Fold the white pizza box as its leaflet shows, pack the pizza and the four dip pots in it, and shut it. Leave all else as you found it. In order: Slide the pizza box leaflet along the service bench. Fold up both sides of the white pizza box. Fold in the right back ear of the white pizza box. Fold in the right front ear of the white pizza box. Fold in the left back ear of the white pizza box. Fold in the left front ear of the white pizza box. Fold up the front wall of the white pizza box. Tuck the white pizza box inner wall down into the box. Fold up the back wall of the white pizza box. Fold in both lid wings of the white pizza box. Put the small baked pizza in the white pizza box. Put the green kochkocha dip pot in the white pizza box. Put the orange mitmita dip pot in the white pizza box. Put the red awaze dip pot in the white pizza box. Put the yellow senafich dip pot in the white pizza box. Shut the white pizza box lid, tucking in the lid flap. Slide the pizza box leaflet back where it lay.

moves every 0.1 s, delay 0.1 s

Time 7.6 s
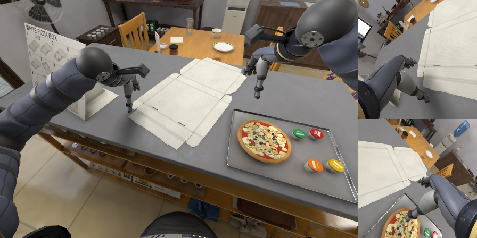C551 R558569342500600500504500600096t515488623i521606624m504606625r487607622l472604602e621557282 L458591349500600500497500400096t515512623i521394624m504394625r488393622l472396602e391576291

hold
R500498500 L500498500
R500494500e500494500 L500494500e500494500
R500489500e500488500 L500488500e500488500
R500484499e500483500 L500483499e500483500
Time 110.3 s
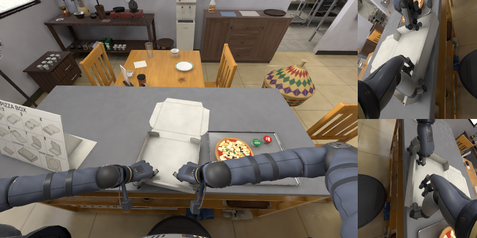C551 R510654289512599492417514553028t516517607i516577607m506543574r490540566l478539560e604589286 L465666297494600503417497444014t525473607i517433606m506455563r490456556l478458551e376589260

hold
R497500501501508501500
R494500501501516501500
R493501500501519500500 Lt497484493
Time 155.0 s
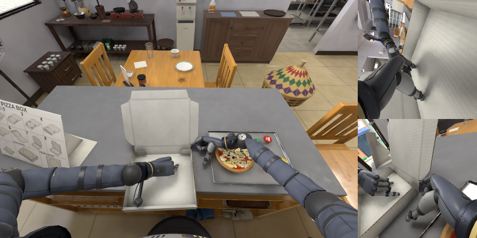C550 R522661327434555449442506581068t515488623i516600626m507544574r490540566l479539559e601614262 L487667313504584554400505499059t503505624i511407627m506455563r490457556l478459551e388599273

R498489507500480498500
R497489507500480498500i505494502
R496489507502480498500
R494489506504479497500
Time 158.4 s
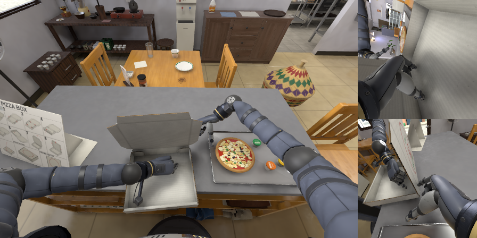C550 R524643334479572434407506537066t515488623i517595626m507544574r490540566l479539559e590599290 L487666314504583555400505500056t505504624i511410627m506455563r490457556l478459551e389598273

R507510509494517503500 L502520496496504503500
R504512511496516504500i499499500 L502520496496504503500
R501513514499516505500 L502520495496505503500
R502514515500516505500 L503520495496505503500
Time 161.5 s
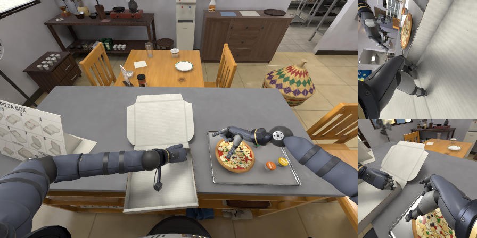C551 R547641327440576475462500592071t515488623i515606624m507544574r490540566l479539559e626593249 L499665326496585552401502489048t513497626i515412628m506455563r490457556l478459551e402602284

L511501500t502513497r500502506
L511500500i500492498m500500505e509502505
L510500499t500500501m500500504r500500502l500500502e509501505
R500500500500501500500 L509499499t499497501i500496499r500500502
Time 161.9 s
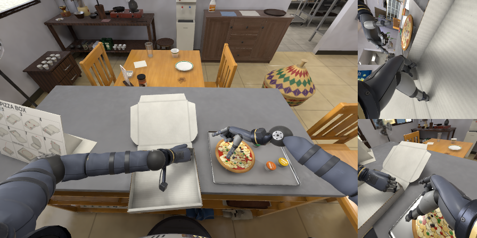C551 R547641327440576475462500592071t515488623i515606624m507544574r490540566l479539559e626593249 L504665326496585552401502489066t516511623i515403626m506456571r490459563l478461557e406603285

L495488493i500498499r500500502
L477474486499499499500t500497501r500500502l501500502
L467469484498494496500i499500500
R498500498 L466470484496488493500i500498499
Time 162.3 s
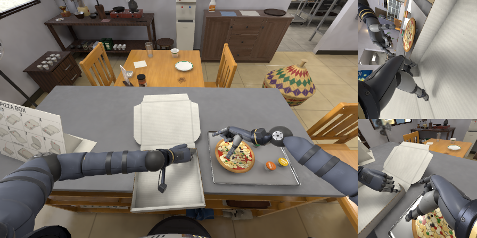C551 R547641327440576475462500593071t515488623i515606624m507544574r490540566l479539559e625593249 L501659323496586552401503489064t515508624i515402626m506456574r490460565l478461559e402601284

R488501493503496496500 L470473488495486492500
R476503487507491492500 L476476494495485492500
R468503484509489489500 L481480501495484492500
R467504482509489488500 L485484507495484492500
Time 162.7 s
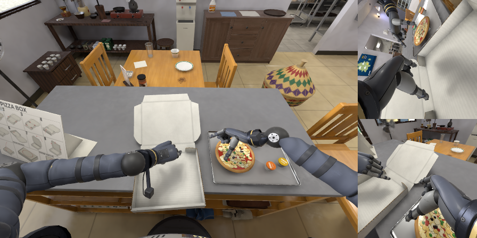C551 R542642324446580476456498590071t515488623i515606624m507544574r490540566l479539559e625593250 L489647318497589545406513469062t515507625i515404626m506456574r490460566l479461560e389597274

R467503482509489489500 L488485509496485492500
R467503482509489489500 L489485509496485492500
R467504482509489489500 L488485508495484492500e494496496
R467504482509490489500 L489485508495484491500
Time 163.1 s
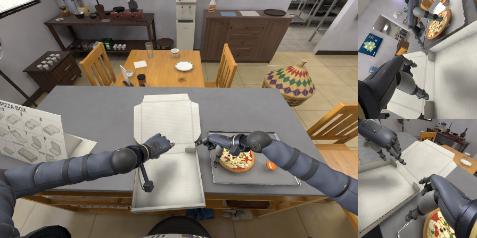C551 R528644316465592480441495581071t515488623i515606624m507544574r490540566l479539559e621598255 L483640320499592538418521446062t515507625i515404626m506456574r490460566l479461560e386596270

R467503482509490489500 L489484509496485492500
R467503482509489488500 L488485509496485492500
R468504482509489488500 L488485509495485492500
R468505482509489489500 L488485509495485492500
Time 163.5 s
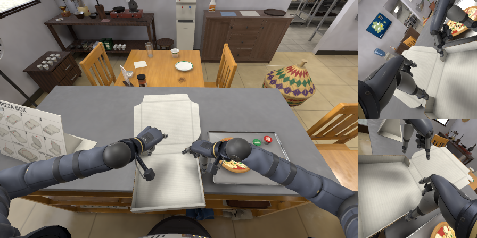C551 R514646309484598489428496569071t515488623i515606624m507544574r490540566l479539559e611606261 L478633324503595532437526427062t515507625i515404626m506456574r490460566l479461560e383595268

R474513485507491491500 L488484509496485492500
R481522489505494494500 L489485509496484492500
R490519493503497497500 L491489518495485494500
R497508497 L493495530495487496500
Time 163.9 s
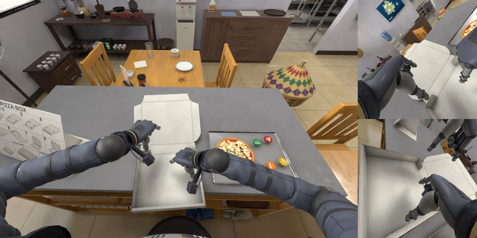C551 R503651302499600499419500559071t515488623i515606624m507544574r490540566l479539559e600613264 L473626328508596526459527413062t515507625i515404626m506456574r490460566l479461560e383594267

L495500542496489499500e513502520
L495503549496490501500e518501525
L496504552496490501500e522502527
L496505552497490501500e524502526
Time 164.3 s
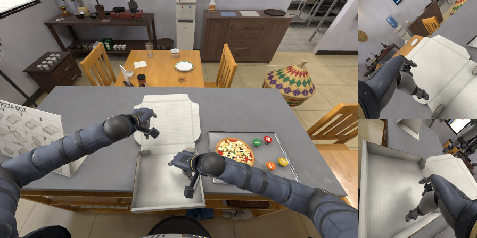C551 R502654302499600500419500558071t515488623i515606624m507544574r490540566l479539559e599614264 L470626345507598520477521405062t515507625i515404626m506456574r490460566l479461560e389595276

L496505552497490501500
L496504552496490500500
L496504552496490501500
L496505552497490501500
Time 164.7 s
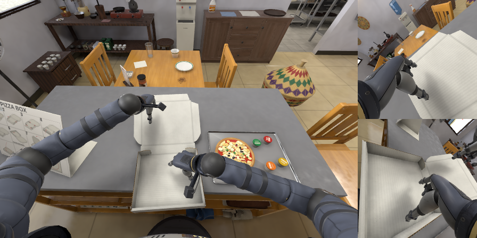C551 R502654302499600500419500558071t515488623i515606624m507544574r490540566l479539559e599614264 L468628368504599515492515401062t515507625i515404626m506456574r490460566l479461560e400596288

L496505552497490501500
L496505551497490501500
L497503534e524489519
L499501512500498501500
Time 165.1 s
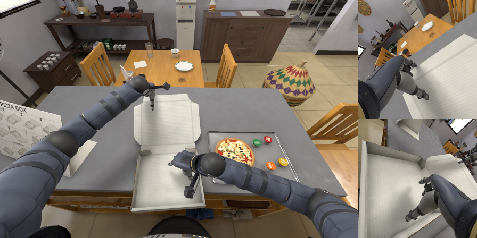C551 R502654302499600500419500558071t515488623i515606624m507544574r490540566l479539559e599614263 L466630390501600508507508401062t515507625i515404626m506456574r490460566l479461560e416592299

hold
L499499499
L499500500501500500500
hold
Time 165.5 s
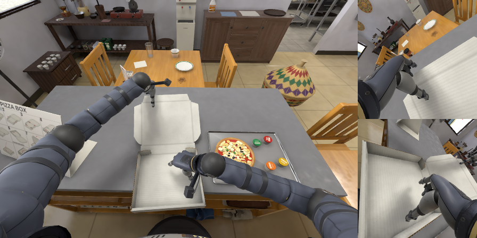C551 R502654302499600500419500558071t515488623i515606624m507544574r490540566l479539559e599614264 L466630394500600508508508401062t515507625i515404626m506456574r490460566l479461560e418591302

R500500500 L501500500
R500499499
R499498498
hold
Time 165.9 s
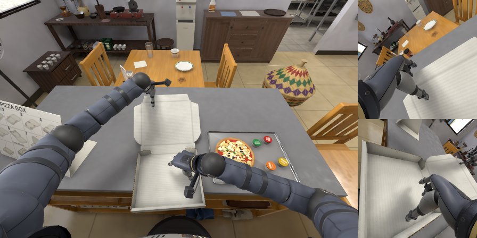C551 R502653302499600500419499558071t515488623i515606624m507544574r490540566l479539559e599614263 L466630394500600509509509401062t515507625i515404626m506456574r490460566l479461560e418591301

hold
R496500497500500499500 L499500502498501500500
R493500495500501499500 L499500503497502500500t500491500i500504499
R494503496 L499501502t500489499i500506499
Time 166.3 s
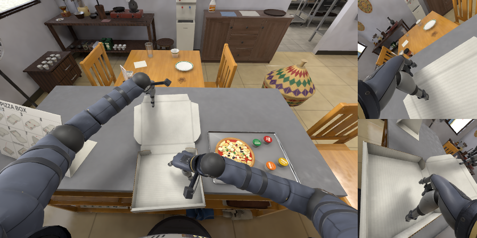C551 R502653301500600500419500558071t515488623i515606624m507544574r490540566l479539559e598615264 L465630394500600507508507401062t515507625i515404626m506456574r490460566l479461560e418590302

R498507498 L499503501t500490498
R500509499 L500505502t500493493i500508490
R500510500 L501505502t500490487i500511484
R500510501 L500505502t501490484i501511483
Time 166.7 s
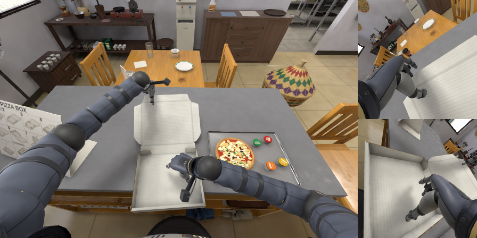C551 R500656300500600500419500559071t515488623i515606624m507544574r490540566l479539559e596616263 L465632395501600506507506400045t515494623i515412624m506456574r490460566l479461560e419590302

R500509500 L499504502t500496491i500502493
R500509500 L499504502t500499497i500499500
R500509500 L500505501t499495499i500503500m500500499r500500499l500500499
R500509499 L501505501t500497497i500502497m499500500r500501500l500501500
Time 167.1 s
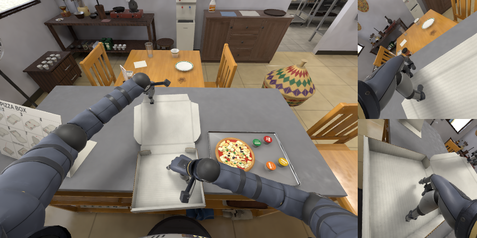C551 R500660300500600500419500559071t515488623i515606624m507544574r490540566l479539559e596617261 L465634396500600506507506400033t516486609i516420610m506456574r490460566l479461560e420591302

R500509500 L500504502t500494499i501506499m500500499r500500499l500500499
R500507500 L500504502t501488497i502511496m500500497r500500497l500500497
R500505500 L500504502t500501499i500499499m500500501r500500501l500499500
R500505500 L500504502m500500501r500500501l500500501
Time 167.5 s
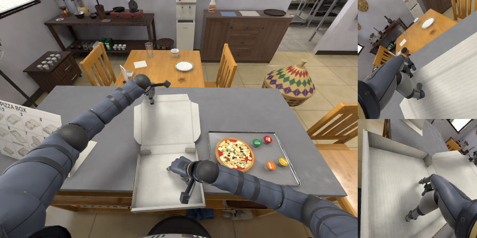C551 R500664300500600500419500559071t515488623i515606624m507544574r490540566l479539559e596617260 L465636397500600506507506400022t516479607i517427608m506456573r490460565l479461558e421591302

R500505500 L500504502r500500502
R500505499 L500505502
R500504499 L499505502
R500505500 L499504501t500501500
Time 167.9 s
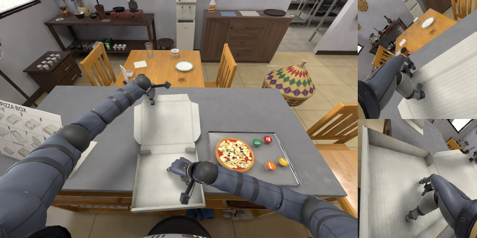C551 R500666300500600500419500559072t515488623i515606624m507544574r490540566l479539559e596618259 L465638397501600506507506400028t516483606i516423607m506456574r490460566l478461559e422591302

R500506500 L500504501
R501508499e501500501 L500505502
R501510499 L500506501
Rt502502501 L501508493
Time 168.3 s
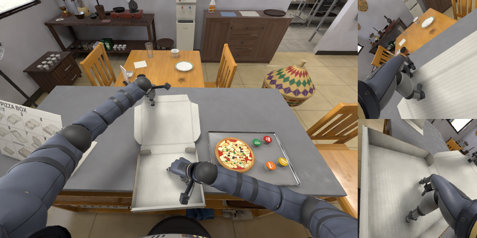C551 R500666300500600500419500559073t514486622i515606624m507544574r490540566l479539559e595618260 L465640398500600506507506400029t516483607i516423607m506456574r490460566l478461559e423592303

Rt502503501 L501509485501500500500
L499506487507500501500
Rt502504501 L499502494514500501500i500501500
Rt503504502 L500502496517500501500
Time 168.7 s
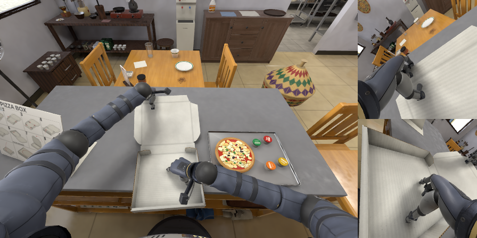C551 R499666300500600500419499559074t514486622i515605624m507544574r490540566l479539559e595618260 L465642394500599511507511401030t516483607i516420608m506456575r490460566l478461559e419596299

Rt503505502 L500502496517500501500i500504499e488513484
L500501496518500501500i500505499m500501500
Rt503506502 L500502496518500501500i501506499
Ri501501500 L500505496518500501500i501507498
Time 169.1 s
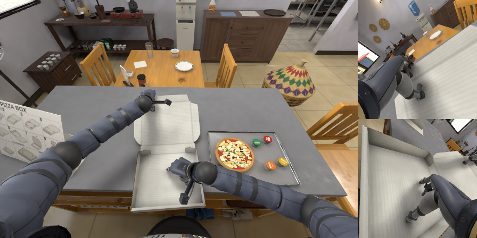C551 R499666300500600500419500559073t514486622i515605624m507544574r490540566l479539559e595618261 L465641394498593536506536407030t516483606i515419608m506456574r490460566l478461559e414601292

Ri502501500 L500509495519500501500
Rt504506502 L500514492519500501500t500502501i501507498
Rt504507502 L501518487517500501500t500503501i501508497
L502519481t500504501
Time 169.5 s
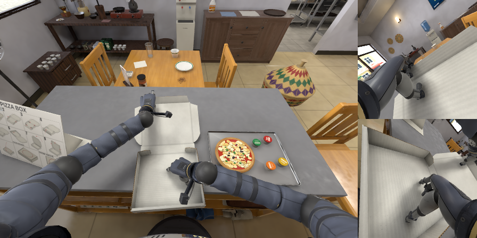C551 R499666300500600500419500558073t515486622i515606624m507544574r490540566l479539559e595618260 L465643393496580560506560420028t516481606i516420609m506457574r490460566l478461559e414610284

L502517478501501500500i501509497m500499500
Rt503508502 L501510486i501510497
Lt500498500i501506499
L500500506502500500500t500494499i501506499m500500497r500500497l501500498e502498504
